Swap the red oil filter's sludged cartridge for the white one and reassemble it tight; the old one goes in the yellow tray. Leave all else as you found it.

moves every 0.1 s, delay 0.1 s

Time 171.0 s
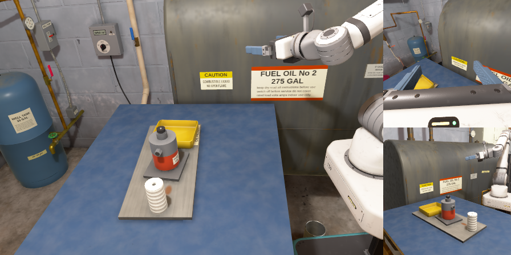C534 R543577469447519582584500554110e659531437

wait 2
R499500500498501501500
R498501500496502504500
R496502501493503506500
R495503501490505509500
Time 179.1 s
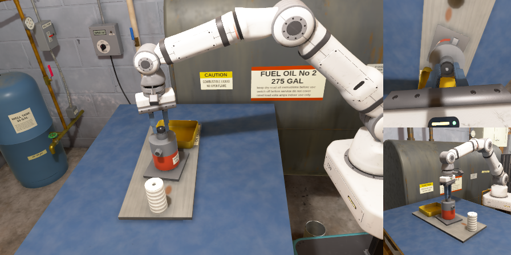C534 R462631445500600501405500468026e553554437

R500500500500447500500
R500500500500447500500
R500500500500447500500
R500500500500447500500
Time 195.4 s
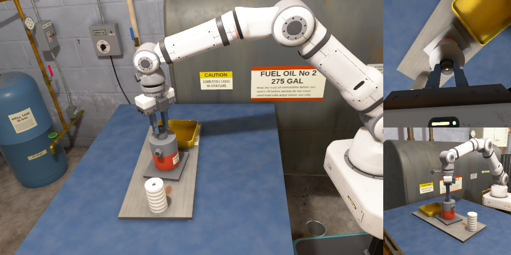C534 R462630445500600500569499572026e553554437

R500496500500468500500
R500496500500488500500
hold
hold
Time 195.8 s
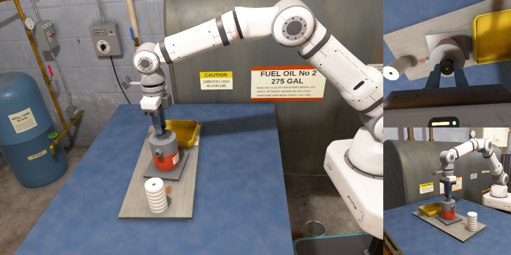C534 R462630445501600500526500596026e553554437

R500496500500501500510
hold
hold
hold
hold
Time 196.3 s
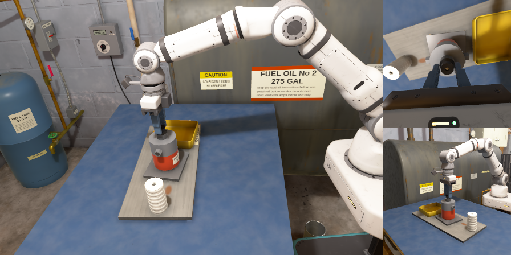C534 R462629445500600500526500596036e553554437

R500501500500500500500
hold
hold
hold
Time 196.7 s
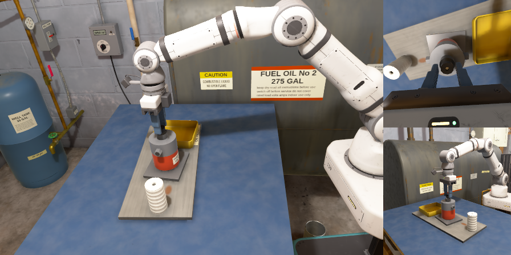C534 R462629445500600500526500596036e553554437

R500501500500521500500
R500501500500542500500
R500500500500550500500
R500500500500550500500
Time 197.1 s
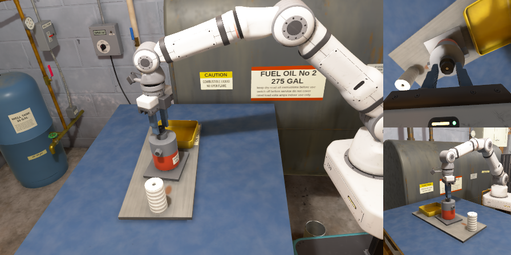C534 R462630445500600500562500579036e553554437

R501500500500551500500
R501501500500551500500
R500501500500550500500
R500500500500550500500
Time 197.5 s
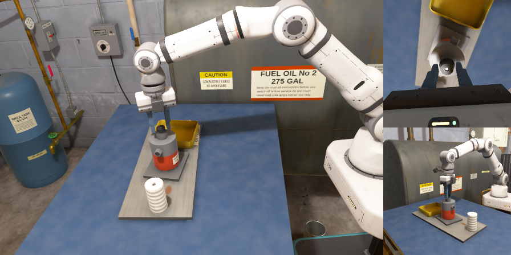C534 R462630445500600501599500515036e553554437

R500500500500551500500
R500500500500547500500
R500501500500530500500
hold
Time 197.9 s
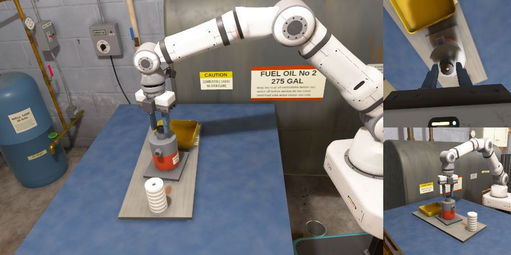C534 R462630445500600501586501448036e553554437

hold
R501499500500500500464
hold
hold
hold
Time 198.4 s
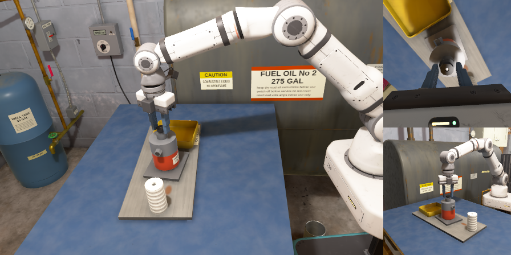C534 R462630445500600501583501445034e553554437

hold
hold
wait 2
R500499500500479500500
R500499500500458499500
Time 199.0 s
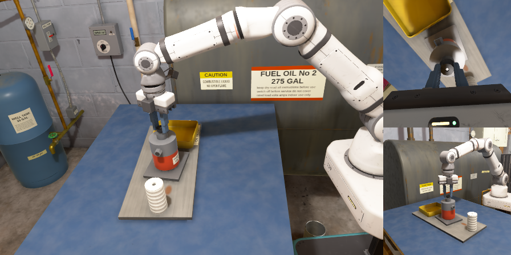C534 R462630445500600501585501448026e553554437

R500499500500450500500
R500498500500449500500
R500498500500449499500
R500498500500449500500
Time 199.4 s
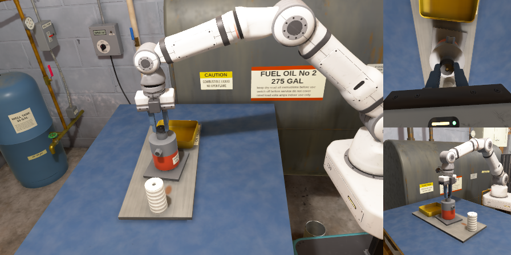C534 R462630445500600501600500510026e553554437

R500498500500449500500
R500497500500449500500
R500497500500449500500
R500497500500453500500
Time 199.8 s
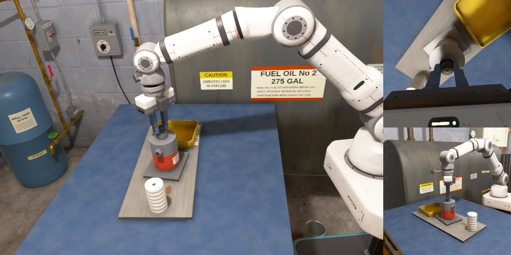C534 R462630445500600500566500576026e553554437

R500497500500470500500
hold
hold
hold
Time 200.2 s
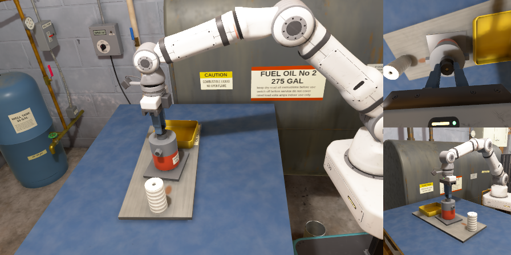C534 R462630445500600500526500597026e553554437

R500497500500500500510
hold
hold
R501498500
hold
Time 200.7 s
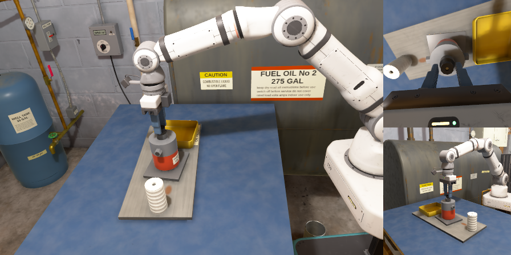C534 R462629445500600500525500597036e553554437

hold
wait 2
R500500500500521500500
R500500500500542500500
R501500500500550500500
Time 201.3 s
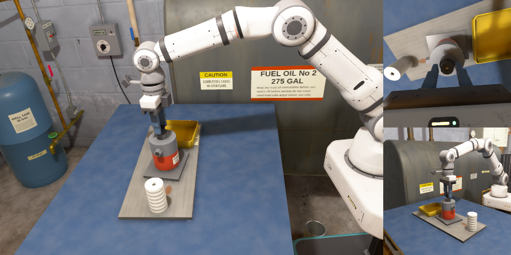C534 R462630445500600500537500593036e553554437

R501500500500550500500
R500500500500551500500
R500501500500551499500
R500501500500551499500
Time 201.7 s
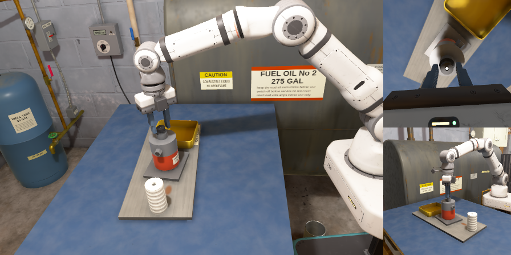C534 R462630445500600500594500534036e553554437

R500500500500550500500
R500500500500550500500
R501500500500547500500
R500501500500530500500
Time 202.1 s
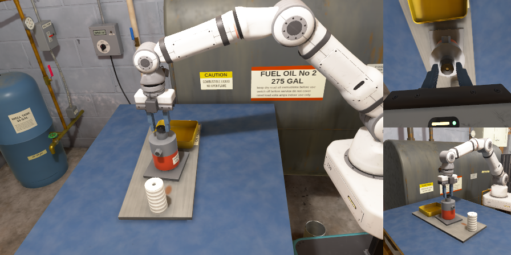C534 R462630445500600500595500470036e553554437

R500500500500511500500
hold
R501499500500500500464
hold
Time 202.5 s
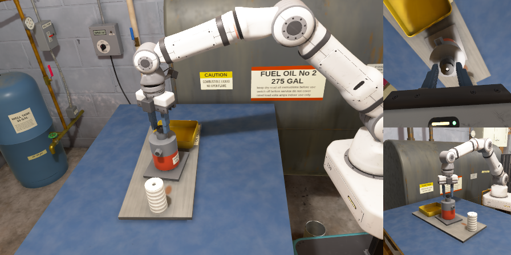C534 R462630445500600500584500445036e553554437

hold
R500500500
hold
hold
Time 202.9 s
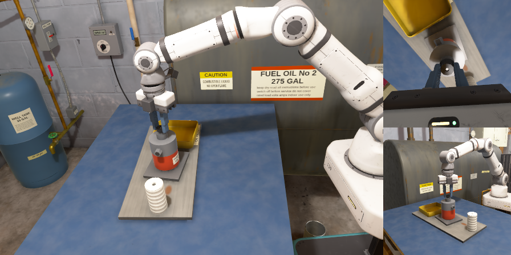C534 R462630445500600500584500445026e553554437

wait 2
R500500500500479500500
R500500500500458500500
R500499500500450500500
R500499500500450500500
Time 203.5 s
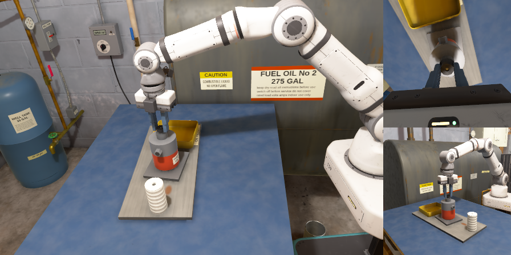C534 R462630445500600500596500473026e553554437

R500499500500450500500
R500499500500449500500
R500498500500449500500
R500498500500450501500
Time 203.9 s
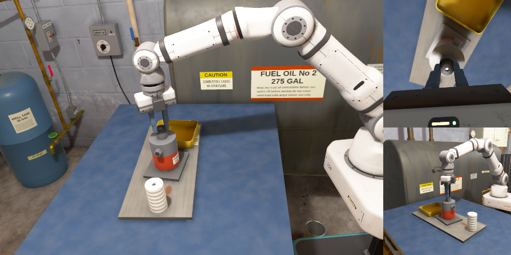C534 R462630445501600500589499546026e553554437

R500499500500450501500
R501499500500453500500
R500499500500470500500
R500499500500489500500
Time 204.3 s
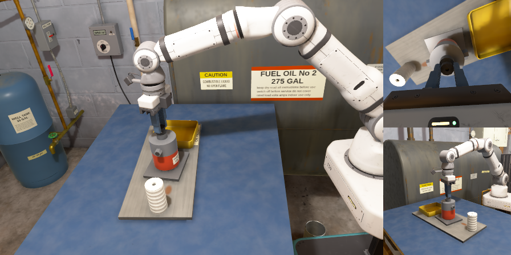C534 R462629445500600501535499594026e553554437

hold
hold
R500491500
R502484500500501500500
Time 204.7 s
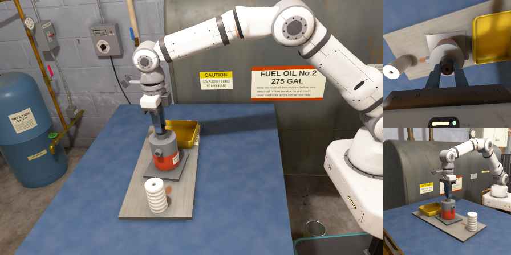C534 R462629445500600501526499597026e553554437

R507486502500505500500
R514495506500508500500
R527506513500510500500
R541514518500511500500
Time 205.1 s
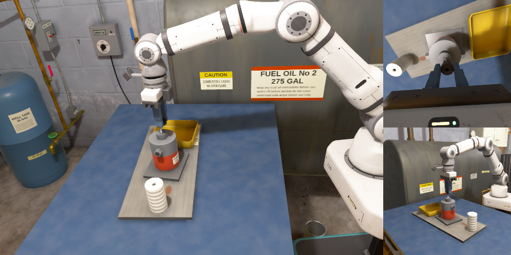C534 R464625446500600501532499595026e556551437

R547519521500510500500
R547523521500509500500
R544528520500510499500
R541532518500512499500
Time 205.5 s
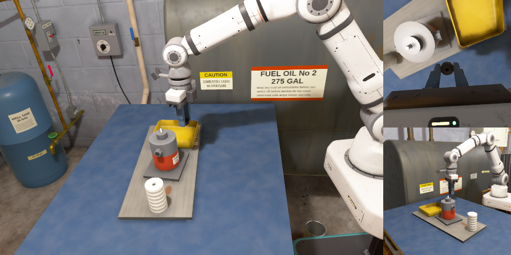C534 R482633455500600500546500589026e569541440

R535538516500513500500
R529543513501513500500
R520545509501512500500
R512543506500511500500
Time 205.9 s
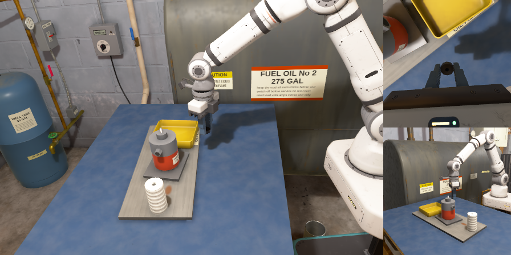C534 R499651463500600501563499577026e573540444

R506533503500508500500
R502520501500505500500
R500508500
hold
